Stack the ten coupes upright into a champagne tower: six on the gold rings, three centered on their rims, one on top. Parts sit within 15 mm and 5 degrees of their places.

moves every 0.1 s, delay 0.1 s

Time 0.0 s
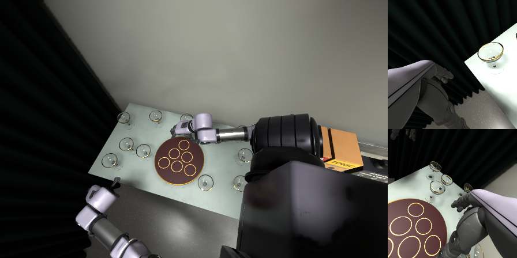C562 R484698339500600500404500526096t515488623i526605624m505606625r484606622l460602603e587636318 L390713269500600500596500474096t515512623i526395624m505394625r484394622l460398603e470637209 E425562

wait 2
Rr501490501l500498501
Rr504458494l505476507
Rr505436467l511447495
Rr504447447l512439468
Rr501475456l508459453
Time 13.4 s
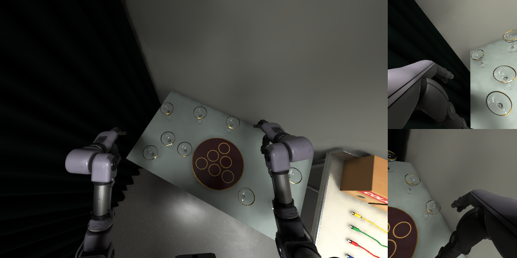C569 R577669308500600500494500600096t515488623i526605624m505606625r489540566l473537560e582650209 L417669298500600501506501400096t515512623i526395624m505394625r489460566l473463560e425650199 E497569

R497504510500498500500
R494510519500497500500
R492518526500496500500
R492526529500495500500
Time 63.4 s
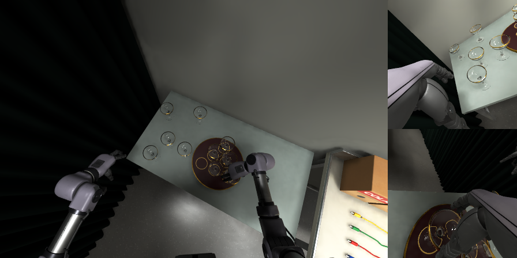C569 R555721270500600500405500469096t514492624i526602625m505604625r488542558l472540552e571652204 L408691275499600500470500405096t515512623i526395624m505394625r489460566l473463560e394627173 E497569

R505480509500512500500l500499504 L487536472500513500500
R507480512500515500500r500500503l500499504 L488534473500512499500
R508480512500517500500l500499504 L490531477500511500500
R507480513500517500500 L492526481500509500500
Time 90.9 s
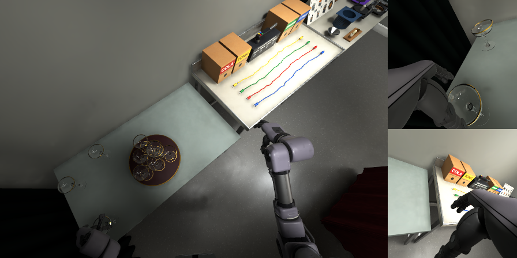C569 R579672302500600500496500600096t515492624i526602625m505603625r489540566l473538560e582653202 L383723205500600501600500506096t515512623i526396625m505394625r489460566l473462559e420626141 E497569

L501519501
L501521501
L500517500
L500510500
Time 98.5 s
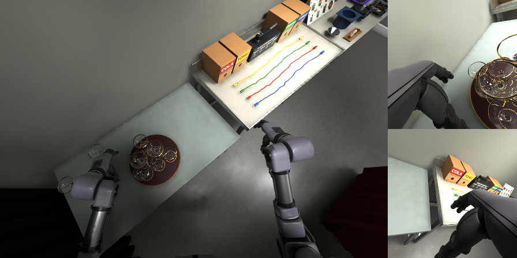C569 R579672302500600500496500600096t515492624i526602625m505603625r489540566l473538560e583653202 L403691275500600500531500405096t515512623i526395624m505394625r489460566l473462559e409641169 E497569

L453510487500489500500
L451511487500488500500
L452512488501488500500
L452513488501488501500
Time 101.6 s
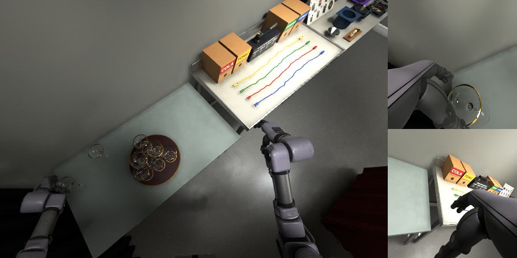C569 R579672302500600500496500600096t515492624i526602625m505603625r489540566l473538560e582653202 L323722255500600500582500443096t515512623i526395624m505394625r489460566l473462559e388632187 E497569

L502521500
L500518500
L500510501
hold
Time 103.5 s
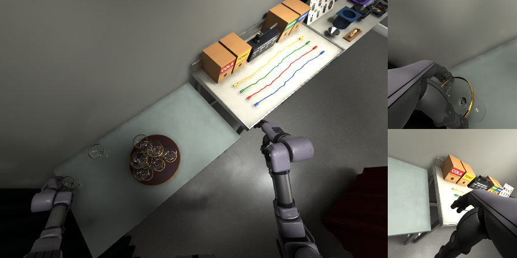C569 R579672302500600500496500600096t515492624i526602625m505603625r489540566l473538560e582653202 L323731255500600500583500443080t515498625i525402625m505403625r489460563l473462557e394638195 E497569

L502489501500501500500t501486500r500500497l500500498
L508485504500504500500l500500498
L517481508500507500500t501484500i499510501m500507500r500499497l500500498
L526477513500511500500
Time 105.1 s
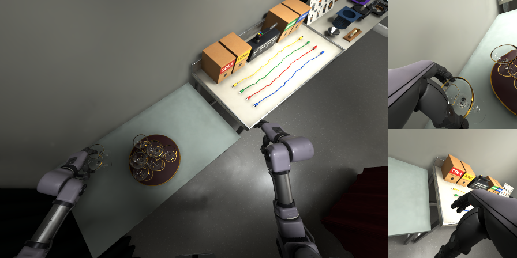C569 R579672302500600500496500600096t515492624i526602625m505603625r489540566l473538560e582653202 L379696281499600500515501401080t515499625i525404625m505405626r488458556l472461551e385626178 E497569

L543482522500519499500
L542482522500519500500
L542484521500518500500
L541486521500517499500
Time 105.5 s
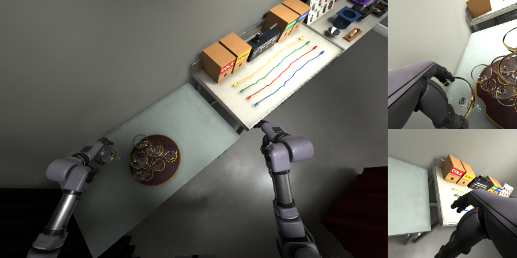C569 R575669305500600500495500600096t515492624i526602625m505603625r489540566l473538560e580650205 L394684291499600500488500401080t515499625i525404625m505405626r488458556l472461551e390631184 E497569

L542488522500518499500
L541490521500518500500
L541494520500518500500
L538500519500516500500
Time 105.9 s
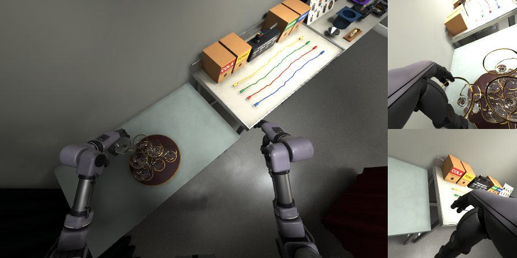C569 R575669305500600500495500600096t515492624i526602625m505603625r489540566l473538560e580650205 L413680300499600501461500408080t515499625i525404625m505405626r488458556l472461551e405643196 E497569

L532507516500513499500
L522514511500510499500
L511516506500506500500
L503509502
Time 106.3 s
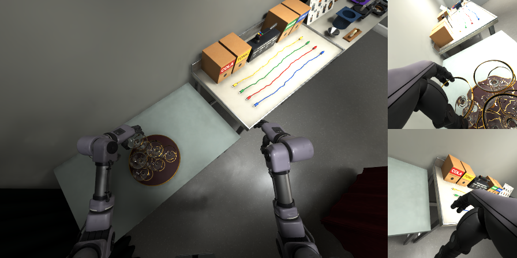C569 R579672302500600500496500600096t515492624i526602625m505603625r489540566l473538560e582654202 L429688305500600501444501417080t515499625i525404625m505405626r488458556l472461551e423653207 E497569

hold
L500500500
hold
L500502500t502486501i499508501m500505500r500499499l500499500
L499511499t502488501i499507501m500504500
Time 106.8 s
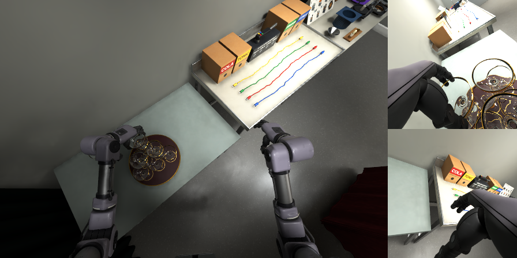C569 R579672302500600500496500600096t515492624i526602625m505603625r489540566l473538560e582653202 L429689306500600501443500418080t515499625i525404625m505405626r488458556l472461551e425654208 E497569

L500519499t502490501i500506501m500503500
L500518500t501490501
L500514500t500491501m500502500
L500509500
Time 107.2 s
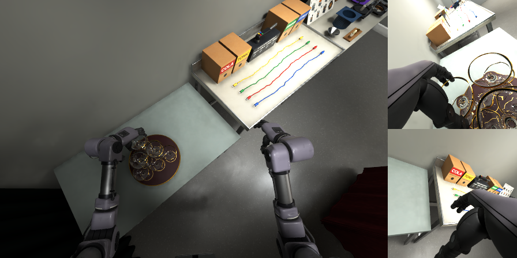C569 R579672302500600500496500600096t515492624i526602625m505603625r489540566l473538560e582653202 L429696306500600501443500418081t516500625i525404625m505404625r488457555l472460551e426654208 E497569

L500505500t500492501i500506501
hold
L499501500i500505501
L500501500
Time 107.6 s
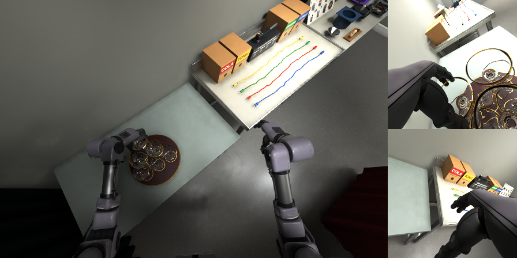C569 R579672302500600500496500600096t515492624i526602625m505603625r489540566l473538560e582653202 L429698306500600501443501418081t515500625i525404625m505404625r488457555l472460551e427654207 E497569

hold
Lt500495501i500504501m500501500
L500501500500499500500t500499500i500501500
L500501500500498500500t500501500i500499500m500499500
L500500500
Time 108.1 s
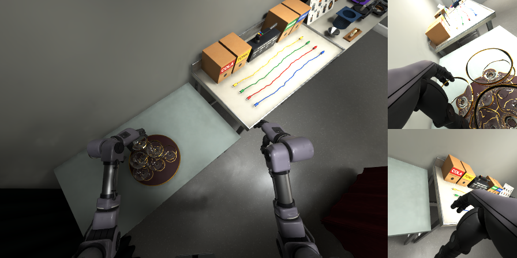C569 R575669305500600500495500600096t515492624i526602625m505603625r489540566l473538560e580650205 L425695306500600501445501417082t515501625i525403626m505404625r488457555l472460551e424651208 E497569

L500498500t500501500i500499500m500499500
L500496500i500499500m500498500
L500493500t500504500i500497500m500496500
L500488500t500508499i501493499m500493500r500502504l500501503
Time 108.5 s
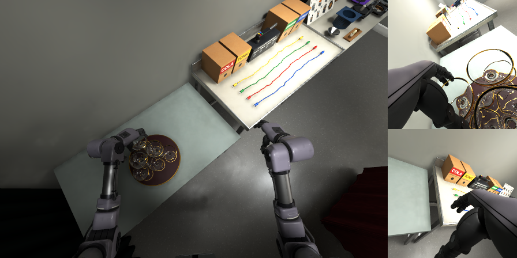C569 R579672302500600500496500600096t515492624i526602625m505603625r489540566l473538560e582653202 L429698306500600501445501417085t515502625i525402625m505403625r488457555l472460551e427654207 E497569

L497484501t500509499m500492500r500503506l500501504
L490482506500497500500r500502508l500501504
L480484511500494500500l500501504
L469494515500491500500i500499500r500500504l500501504
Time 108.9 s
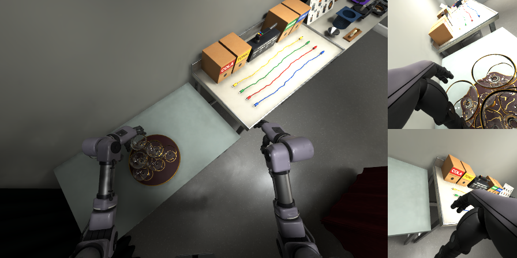C569 R579672302500600500496500600096t515492624i526602625m505603625r489540566l473538560e582653202 L427691307500600501446501416096t515511623i526395624m505394626r489460561l472461554e424653208 E497569

L460504517500489500500r500500503l500501504
L455511516500487500500
L453515513500486500500l500501501
L453519509500486500500
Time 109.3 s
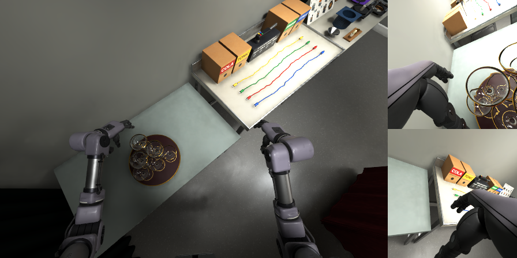C569 R575669305500600500495500600096t515492624i526602625m505603625r489540566l473538560e580650205 L407688314500600500462500408096t515512623i526394624m505393625r489460566l473462559e411646213 E497569

L452521505500486500500
L454522500501486501500
L453524495501486501500
L455524491500486501500
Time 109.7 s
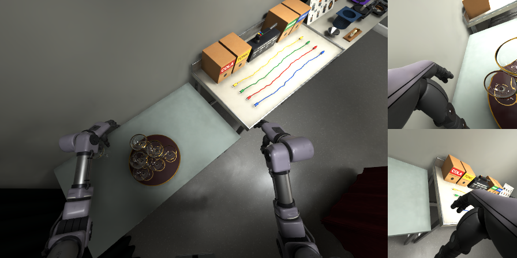C569 R575669305500600500495500600096t515492624i526602625m505603625r489540566l473538560e580650205 L386697317500600500483500402096t515512623i526394624m505393625r489460566l473463559e404642216 E497569

L455525488500486501500
L457525484500487500500
L460525481500488500500
L464523481500489501500
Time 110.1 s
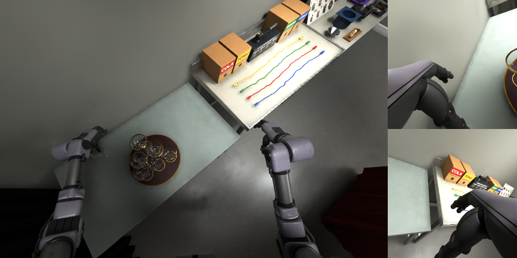C569 R575669305500600500495500600096t515492624i526602625m505603625r489540566l473538560e580650205 L366708311501600500503500400096t515512623i526394624m505393625r489460566l473463559e399639216 E497569

L470520482500490501500
L477517485500493501500
L484513488500495501500
L493506495
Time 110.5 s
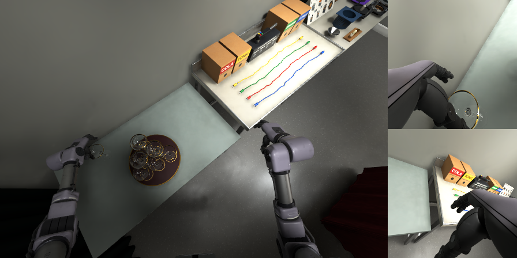C569 R579672302500600500496500600096t515492624i526602625m505603625r489540566l473538560e582653202 L356720304500600500516500401096t515512623i526394624m505393625r489460566l473463559e399641217 E497569

L498502498
hold
L500500500500500500500
hold
hold
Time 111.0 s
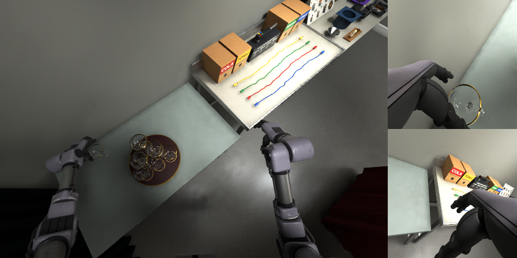C569 R579672302500600500496500600096t515492624i526602625m505603625r489540566l473538560e582653202 L354722303500600501518501402096t515512623i526394624m505393625r489460566l473463559e399640217 E497569

L500510500
L500519500
L501521500
L500517500
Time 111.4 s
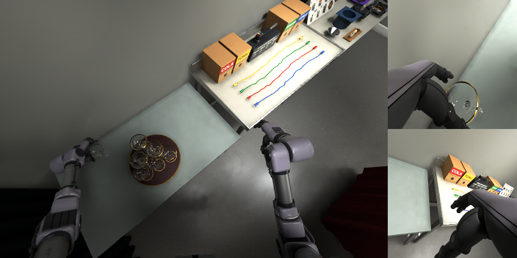C569 R579672302500600500496500600096t515492624i526602625m505603625r489540566l473538560e582653202 L354727303500600501518501402096t515512623i526394624m505393625r489460566l473463559e400640221 E497569

L500510500
hold
L500501500
hold
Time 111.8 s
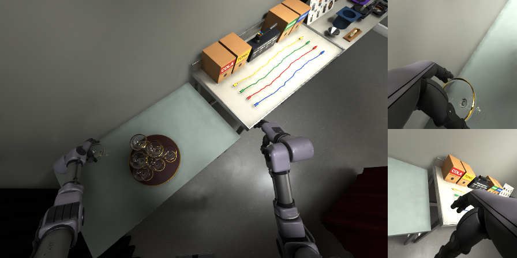C569 R575669305500600500495500600096t515492624i526602625m505603625r489540566l473538560e580650205 L351727302500600501520501402096t515512623i526394624m505393625r489460566l473463559e399636226 E497569

hold
Lt500494502i500502501m500502500
Lt500491501i499505501m500505500
Lt500488501i499508501m500509500
Lt500489500i499510500m500511500
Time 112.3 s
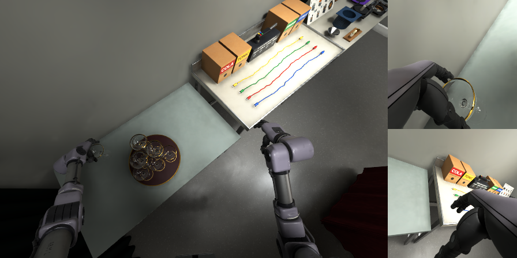C569 R579672302500600500496500600096t515492624i526602625m505603625r489540566l473538560e582653202 L354731303500600501518501402096t515507624i526396625m505395625r489460566l473463559e402640226 E497569

Lt500496500i499510500m500511500
Lt500501500i500499500m500500499
Lt500491501i500501501m500501500r500500499
Lt501482501i500503501m500503500r500500497l500500498
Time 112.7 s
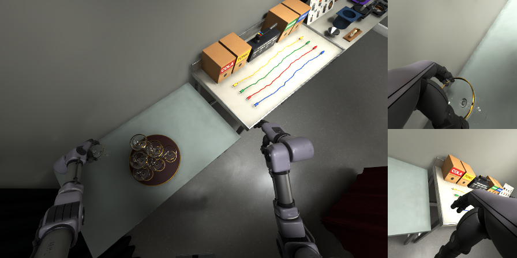C569 R579672302500600500496500600096t515492624i526602625m505603625r489540566l473538560e582653202 L354731303500600500518501402083t515503624i525405625m505404625r489460566l473463559e402640226 E497569

L500499500t501478500i499509501m500508500
L500495500t501482500i499510501m500509500r500500497l500500497
L500490500i499511501m500510500r500500497
L500482499t501483500l500500498
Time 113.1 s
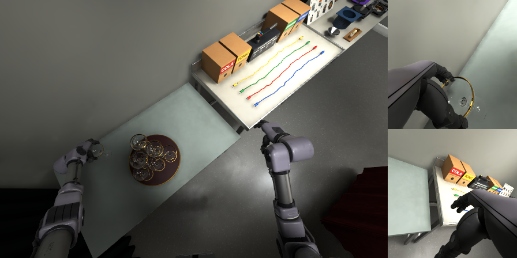C569 R579672302500600500496500600096t515492624i526602625m505603625r489540566l473538560e582653202 L355730303500600501518501402080t515498625i525403625m505402625r489460563l473463557e402640225 E497569

L501473499r500500497l500500498
L503464499500502500500
L506458500500503500500t501482500r500499497l500499498
L511452500500504500500
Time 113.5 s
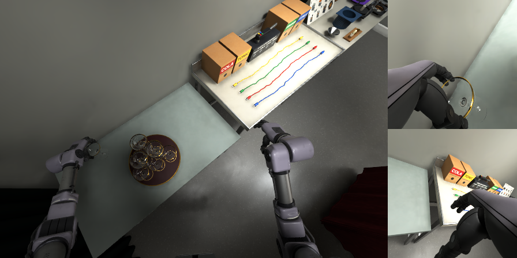C569 R579672302500600500496500600096t515492624i526602625m505603625r489540566l473538560e582653202 L355719302500600500517500402080t515498624i525404625m505403625r489460560l473463555e398640214 E497569

L516450499500505499500r500499498l500499498
L522452498500507499500
L526454498500508499500r500499498l500499498
L529457498500509499500
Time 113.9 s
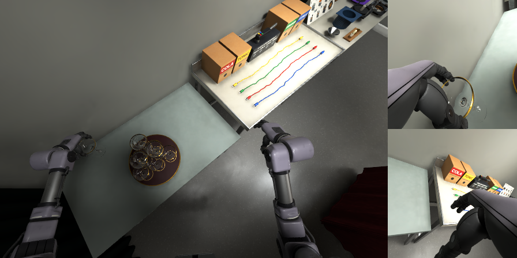C569 R579672302500600500496500600096t515492624i526602625m505603625r489540566l473538560e582653202 L362698302499600500510501400080t515498624i525404625m505403625r488458557l473461553e389634201 E497569

L532459498500511499500
L535463497500512499500
L539464497500513499500
L541467497500513500500
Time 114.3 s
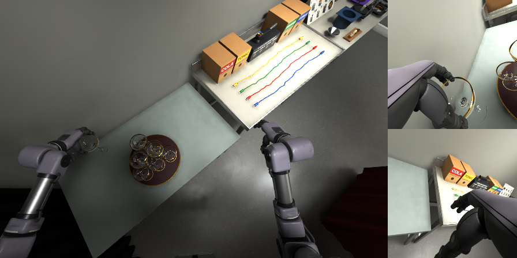C569 R579672302500600500496500600096t515492624i526602625m505603625r489540566l473538560e582653202 L377680300499600501494501400080t515498624i525404625m505403625r488458556l472461551e380625195 E497569

L543469497500514499500
L544473497500514499500
L546474497500515499500
L547478497500515499500
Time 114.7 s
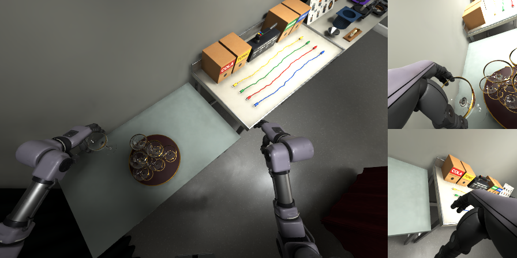C569 R579672302500600500496500600096t515492624i526602625m505603625r489540566l473538560e582653202 L396666298499600501474501403080t515498624i525404625m505403625r488458556l472461551e377620194 E497569

L548481498500516500500
L550485498500516500500
L551488497499516499500
L548492497499516499500
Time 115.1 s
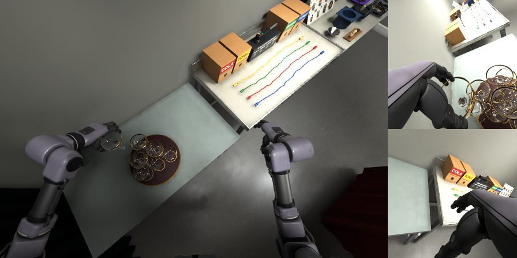C569 R579672302500600500496500600096t515492624i526602625m505603625r489540566l473538560e582654202 L417658296499600501452501412080t515498624i525404625m505403625r488458556l472461551e389634199 E497569

L542498498500514500500
L533506498500510500500t502482500r500499500l500499499
L522511499499506499500
L510508500499504500500
